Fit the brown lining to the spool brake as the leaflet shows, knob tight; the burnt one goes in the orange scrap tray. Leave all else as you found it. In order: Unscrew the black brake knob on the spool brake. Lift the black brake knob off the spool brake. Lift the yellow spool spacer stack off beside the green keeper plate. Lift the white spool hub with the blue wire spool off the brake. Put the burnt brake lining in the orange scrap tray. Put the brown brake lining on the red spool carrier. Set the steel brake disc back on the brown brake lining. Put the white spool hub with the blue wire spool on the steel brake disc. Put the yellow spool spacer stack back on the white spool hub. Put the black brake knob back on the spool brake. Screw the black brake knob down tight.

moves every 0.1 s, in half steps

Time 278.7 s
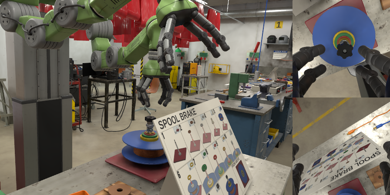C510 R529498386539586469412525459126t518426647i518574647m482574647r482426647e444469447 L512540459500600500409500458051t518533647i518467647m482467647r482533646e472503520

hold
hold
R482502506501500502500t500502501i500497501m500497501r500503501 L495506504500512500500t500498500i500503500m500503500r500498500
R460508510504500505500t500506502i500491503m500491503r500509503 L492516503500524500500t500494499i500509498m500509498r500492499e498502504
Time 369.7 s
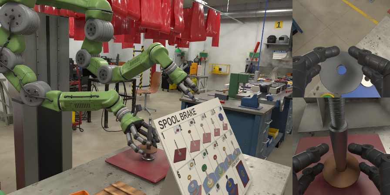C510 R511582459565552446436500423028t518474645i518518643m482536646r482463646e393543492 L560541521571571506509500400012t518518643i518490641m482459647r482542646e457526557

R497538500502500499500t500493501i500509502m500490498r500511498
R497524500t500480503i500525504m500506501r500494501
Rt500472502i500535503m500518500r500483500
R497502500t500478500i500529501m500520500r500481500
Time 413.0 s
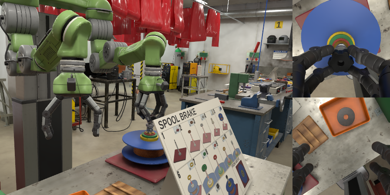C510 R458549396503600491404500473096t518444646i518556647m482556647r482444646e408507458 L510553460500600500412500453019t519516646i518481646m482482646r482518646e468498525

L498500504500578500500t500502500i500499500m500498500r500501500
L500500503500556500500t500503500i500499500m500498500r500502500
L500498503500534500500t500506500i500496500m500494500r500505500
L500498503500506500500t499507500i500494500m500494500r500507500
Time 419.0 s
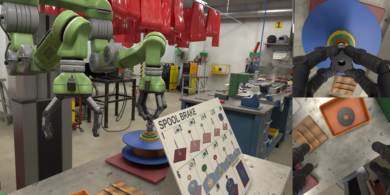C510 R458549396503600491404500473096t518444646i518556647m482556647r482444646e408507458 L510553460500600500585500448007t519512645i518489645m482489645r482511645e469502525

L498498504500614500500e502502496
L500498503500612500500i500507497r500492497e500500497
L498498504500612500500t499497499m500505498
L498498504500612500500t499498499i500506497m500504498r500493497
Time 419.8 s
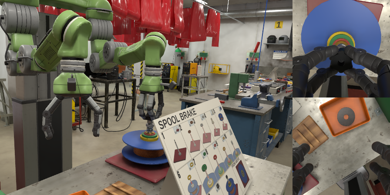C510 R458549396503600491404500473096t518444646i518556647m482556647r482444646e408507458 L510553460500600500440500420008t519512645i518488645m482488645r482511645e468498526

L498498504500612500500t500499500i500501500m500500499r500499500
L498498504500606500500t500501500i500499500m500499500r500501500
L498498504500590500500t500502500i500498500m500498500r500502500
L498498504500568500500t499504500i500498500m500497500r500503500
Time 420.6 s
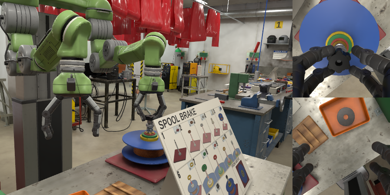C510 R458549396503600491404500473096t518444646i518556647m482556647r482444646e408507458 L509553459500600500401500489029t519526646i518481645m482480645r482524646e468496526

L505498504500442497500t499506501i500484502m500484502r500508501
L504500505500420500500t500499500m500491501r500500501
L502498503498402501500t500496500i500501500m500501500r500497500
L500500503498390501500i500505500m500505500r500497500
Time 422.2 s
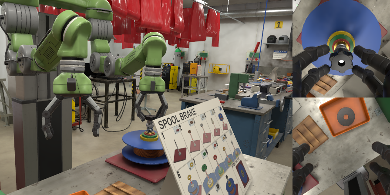C510 R458549396503600491404500473096t518444646i518556647m482556647r482444646e408507458 L510553460500600500599500512036t518526646i518474646m482474647r482526647e470514522

L498498504500390500500e502496499
L498498504500388500500e502498499
L497500502497388500500e503502498
L500498503499388498500e503500498
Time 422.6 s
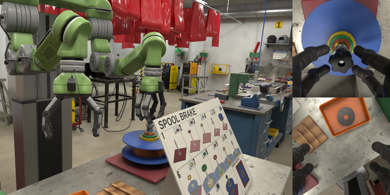C510 R458549396503600491404500473096t518444647i518556647m482556647r482444646e408507458 L510553460501600500558500581036t518526646i518474646m482474647r482526647e470514523

L500498503500388500500e505498496
L500498503498388501500e505500496
L500498503498388501500e502502499
L500498503500388500500e503500498
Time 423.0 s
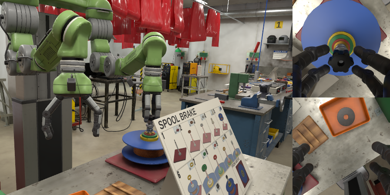C510 R458549396503600491404500473096t518444646i518556647m482556647r482444646e408507458 L510553460500600500479500598036t518526646i518474646m482474647r482526647e470514523

L500498503500388500500e503498498
L498498504499388498500e502498499
L498500504499388498500
L500498503498390501500t500496500i500505500m500506500r500495500e504512495
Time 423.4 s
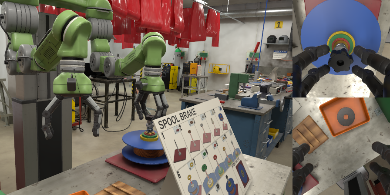C510 R458549396503600491404500473096t518444647i518556647m482556647r482444646e408507458 L509553460500600500413500550036t518526646i518474646m482474647r482526647e470514522

L500498503498398501500t500490500i500511500m500511500r500489500
L500498503500424500500t500489500i500511500m500511500r500489500
L498498501500464500500t500497499i500506498m500506498r500494498
Lt500494497i500509496m500511495r500491496
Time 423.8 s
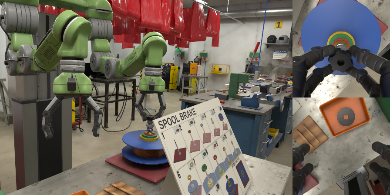C510 R458549396503600491404500473096t518444647i518556647m482556647r482444646e408507458 L510553460500600500400500507020t518520646i518483646m482481647r482516646e471516522

Lt500489495i500515493m500518492r500486493
Lt500488495m500518492r500486494
L497496502499522498500m500517493
L497496502499560498500r500488495
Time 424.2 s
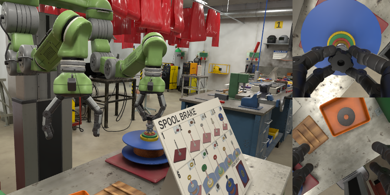C510 R458549396503600491404500473096t518444647i518556647m482556647r482444646e408507458 L510554460500600500401500514018t519518645i518485645m482482646r482514644e470517522

L498496501500590500500
L498496501500604500500
L497496502500610500500
L497496502500612500500
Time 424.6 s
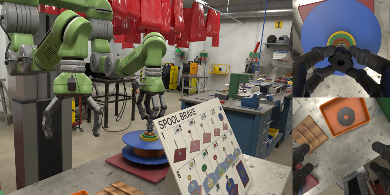C510 R458549396503600491404500473096t518444646i518556647m482556647r482444646e408507458 L510554460500600500435500576017t519518645i518485645m482482646r482513644e470514523

L497496502500614500500
L497496502500612500500
L497496502502612499500
L497496502502614499500
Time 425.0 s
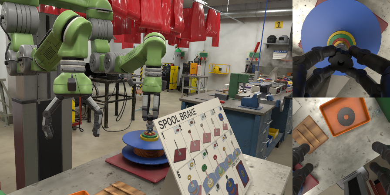C510 R458549396503600491404500473096t518444647i518556647m482556647r482444646e408507458 L510554460500600500524500597017t519518645i518485645m482482646r482514644e469510524

L497496502500614500500
L495496504500612500500
L495496504500612500500
L495496504500612500500
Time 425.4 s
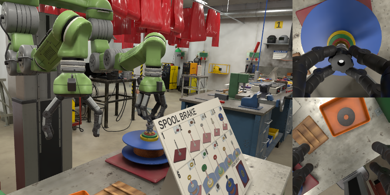C510 R459549396503600491404500473096t518444646i518556647m482556647r482444646e408507458 L510554459500600500588500547017t519518645i518485645m482483646r482514644e469506524

L496496505500612500500
L496496505500612500500
L498496504500612500500i500512496e503490498
L498496504500612500500
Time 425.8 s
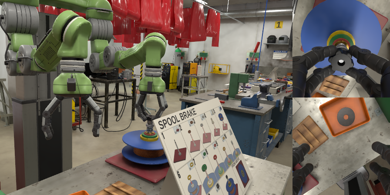C510 R458549396503600491404500473096t518444646i518556647m482556647r482444646e408507458 L510554459500600500594500467017t519519645i518485645m482483645r482514644e469503525

Re503498498 L498496504502612499500e502500496
L498496504500614500500
L498496504500612500500
L499496506499612498500
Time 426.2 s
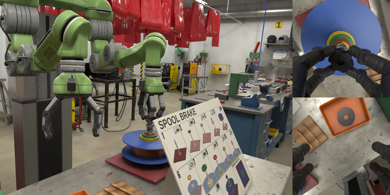C510 R458549396503600491404500473096t518444646i518556647m482556647r482444646e408507458 L510554459500600500538500408017t519519645i518485645m482483645r482514644e469501525

L498496504499612498500
L498496504500612500500
L500496503500612500500
L500496503500612500500
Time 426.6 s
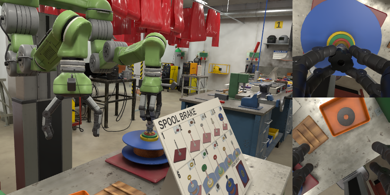C510 R458549396503600491404500473096t518444647i518556647m482556647r482444646e408507458 L510554460500600500457500410017t519519645i518485645m482483645r482514644e468497525

L500496503500612500500t500494498i500506498m500508497r500494498
L500496503500614500500t500501500i500501500m500501500r500499500
L500496503500606500500i500499500m500499500r500501500
L500498503500590500500t500502500i500499500m500499500r500502500
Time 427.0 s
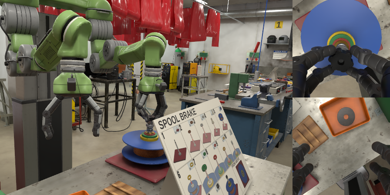C510 R458549396503600491404500473096t518444646i518556647m482556647r482444646e408507458 L510554460500600500405500467021t519520646i518484646m482481646r482515645e468496526

L500498503500568500500t500502500i500498500m500499500r500502500
L498498501500546500500t500503500i500498500m500498500r500502500
Lt500504500i500492500m500494500r500507500
L498500504500494500500i500491500m500494500r500509501
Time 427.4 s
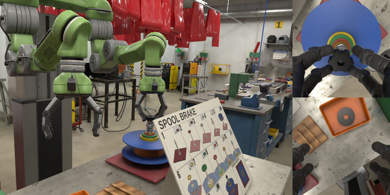C510 R458549396503600491404500473096t518444646i518556647m482556647r482444646e408507458 L510554459500600500400500494030t519524646i518478646m482477646r482521645e468496525

L498500504500466500500t500502501i500493500
L498500504500442500500i500497500r500504501
L500500503500420500500
L500498503500402500500i500501500
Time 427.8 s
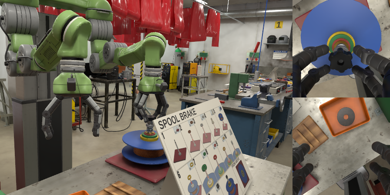C510 R458549396503600491404500473096t518444646i518556647m482556647r482444646e408507458 L510554460500600500415500448036t519525647i518473646m482474646r482526646e468499525

L500498503498392501500
L498498504497388500500
L498500504500388500500
L500500503500388500500
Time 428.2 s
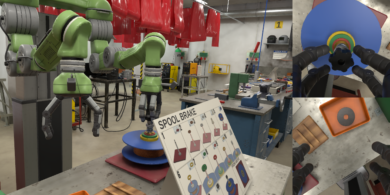C510 R458549396503600491404500473096t518444646i518556647m482556647r482444646e408507458 L510554460500600500470500404035t519525647i518474646m482474646r482526646e469504525

L500498503500388500500
L500498503500388500500
L500498503500388500500
L500498503500388500500
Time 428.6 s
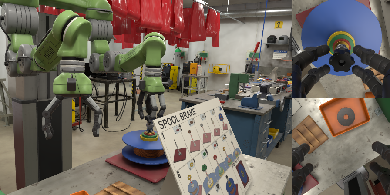C510 R458549396503600491404500473096t518444646i518556647m482556647r482444646e408507458 L510554460500600500560500420035t519525647i518474646m482474646r482526646e469508524

L498498501500388500500
L498500501500388500500
L498500504500388500500
Re503498498 L498498504500390500500e505514496
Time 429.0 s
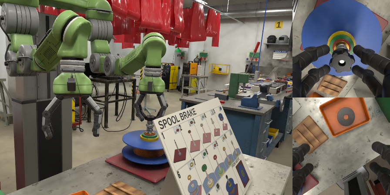C510 R458549396503600491404500473096t518444647i518556647m482556647r482444646e408507458 L510554460500600500598500481035t519525647i518474646m482474646r482526646e470513523

L500498503499390498500e502502499
L500498503498388501500
L500498503498388501500e503502498
L500500503500388500500e502498499
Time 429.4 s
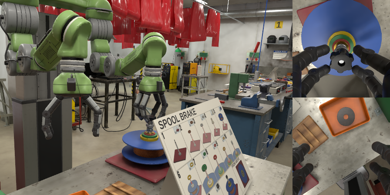C510 R458549396503600491404500473096t518444646i518556647m482556647r482444646e408506458 L510554460500600500574500567035t519525647i518474646m482474646r482526646e470514523

L500500503500388500500e503498498
L498500504500386500500e502500499
L500496503500388500500e502500499
L498498501497388500500e502500499
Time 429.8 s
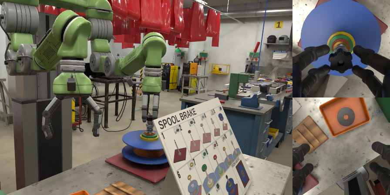C510 R458549396503600491404500473096t518444646i518556647m482556647r482444646e408506458 L510554460500600500500500600035t519525647i518474646m482474646r482526646e470514522

L500498503497388500500e503500498
L498498504500388500500e502500499
L498498504500388500500
L500498503498388501500e504510495
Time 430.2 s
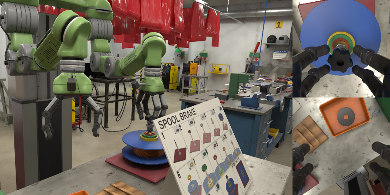C510 R458549396503600491404500473096t518444646i518556647m482556647r482444646e408506458 L509554460500600500425500567035t519525647i518474646m482474646r482526646e470515522

L500498503498392501500t500494500i500505500m500505500r500495500
L500500503500398500500t500489500i500510500m500510500r500489500
L500500503500424500500t500497500i500502500m500502500r500497500
L500498503499464498500t500496498i500507498m500507498r500493498
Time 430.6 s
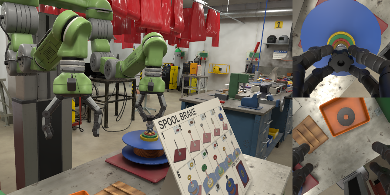C510 R458549396503600491404500473096t518444647i518556647m482556647r482444646e408506458 L510554460500600500400500509023t519519647i518480646m482480646r482520647e471517521

L498498504t500493497i500512496m500511496r500488496
L498498504500500500500t500488495i500519493m500518493r500482493
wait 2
Lm500514495
hold
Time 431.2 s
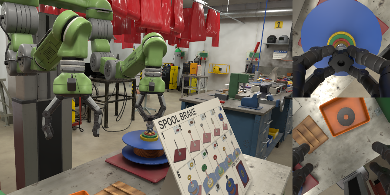C510 R458549396503600491404500473096t518444647i518556647m482556647r482444646e408506458 L510554460500600500400500508017t519516645i518482645m482484645r482517646e471518522

L498494504
hold
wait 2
L496494505500538500500
L498496504500580500500
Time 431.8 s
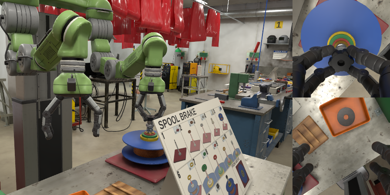C510 R458549396503600491404500473096t518444646i518556647m482556647r482444646e408506458 L510554460500600500401500511018t519515645i518482645m482484645r482517646e470517522

L497496502500602500500
L496494505500610500500
L498496504500612500500
L497496502500612500500
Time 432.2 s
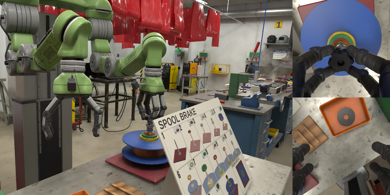C510 R458549396503600491404500473096t518444646i518556647m482556647r482444646e408506458 L510554460500600500444500583017t519515645i518482646m482484645r482517646e470514523

L497494502500612500500
L497496502500612500500
L497496502500612500500
L495496504500614500500
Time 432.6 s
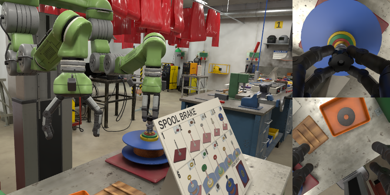C510 R459549396503600491404500473096t518444646i518556647m482556647r482444646e408506458 L510554460500600499523500597017t519515645i518482646m482484645r482517646e469511524

L495496504500614500500
L497496502502612499500
L496496505502612499500
L496494505500612500500
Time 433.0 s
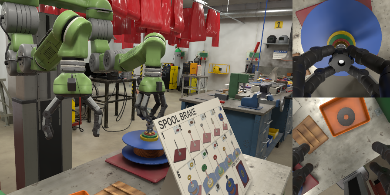C510 R458549396503600491404500473096t518444646i518556647m482556647r482444646e408506458 L510554460500600500588500547017t519515645i518482646m482485645r482518646e469507524

L498496504500612500500
L498496504500612500500
L498496504500612500500
Re503498498 L498496504500612500500e500496497
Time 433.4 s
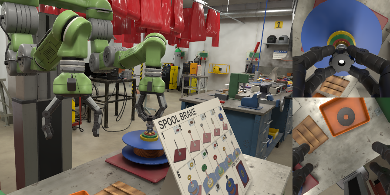C510 R458549396503600491404500473096t518444647i518556647m482556647r482444646e408506458 L510554460500600500594500466017t519516645i518483646m482485645r482518646e469502525

L498496504500612497500e500502497
Re504506495 L498496504499612498500e500500497
L498496504500612500500
L498496504500612500500
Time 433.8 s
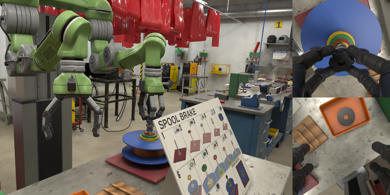C510 R458549396503600491404500473096t518444647i518556647m482556647r482444646e408507458 L510554460500600500539500408017t519516645i518483646m482485645r482518646e468502525

L497496502500614500500t499491497m500512495r500483493
L497494502500614500500
L497496502500612500500
L497496502499612498500t499493497i500512495m500509496r500487495
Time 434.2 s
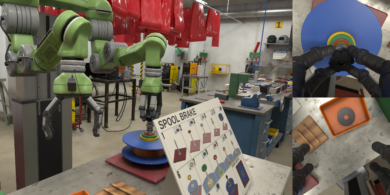C510 R459549396503600491404500473096t518444647i518556647m482556647r482444646e408507458 L510554460500600500467500406017t519516645i518483646m482485645r482518646e468498525

L497496502499612498500t500498499i500504499m500503499r500496499
L497496502500610500500t500501500i500499500m500499500r500501500
L498496504500598500500t500502500r500502500
L498496504500580500500t500503500i500500499m500499500r500502500
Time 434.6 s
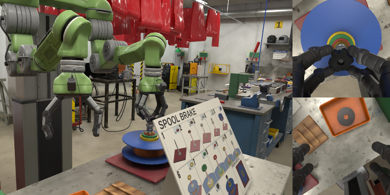C510 R458549396503600491404500473096t518444646i518556647m482556647r482444646e408507458 L510554460500600500406500467022t519517645i518479646m482483645r482520646e468497526

L498498504500556500500t500503500i500500499m500498500r500502500
L498500501500534500500t500506500i500497499m500493500r500505500
L500500503500506500500t500507501i500495500m500492501
L500498503500480500500i500495501m500491502
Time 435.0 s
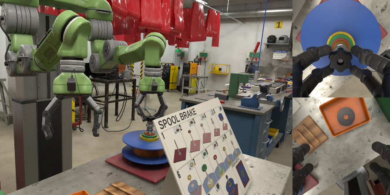C510 R458549396503600491404500473096t518444646i518556647m482556647r482444646e408507458 L510554460500600499400500493031t519523646i518476646m482479645r482524646e468497526

L500500503500454500500i500498501r500502501
L498500504500432500500m500498501
L498500504500412500500
L500498503500396500500
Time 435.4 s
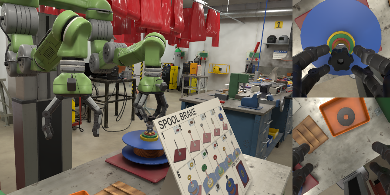C510 R458549396503600491404500473096t518444647i518556647m482556647r482444646e408507458 L509554460500600500414500448036t519526646i518474646m482474647r482526647e468499525

L500498503500390500500
L500498503500388500500
L498498501497388500500
L500498503499388498500
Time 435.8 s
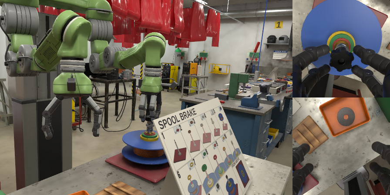C510 R458549396503600491404500473096t518444647i518556647m482556647r482444646e408507458 L510554460500600500480500402036t519526646i518474647m482474647r482526647e469504525

L498500504500388500500
L498500504498388501500
L500498503498388501500
L500498503500388500500
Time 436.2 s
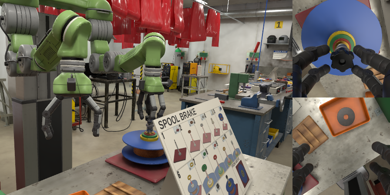C510 R458549396503600491404500473096t518444647i518556647m482556647r482444646e408507458 L510554460500600499559499420036t519526646i518474647m482474647r482526647e469509524

L498498501500388500500
L498500501500388500500
L500500503500388500500
L500498503498388501500e503504498
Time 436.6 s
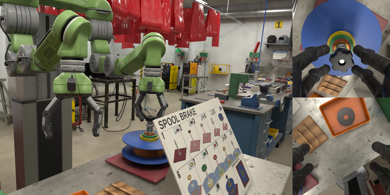C510 R458549396503600491404500473096t518444646i518556647m482556647r482444646e408507458 L510554460501600500600499491036t519526646i518474647m482474647r482526647e470514523

L500498503498388501500
L498498504500388500500e505500496
L498500504500388500500e503500498
L500498503498388501500e503498498
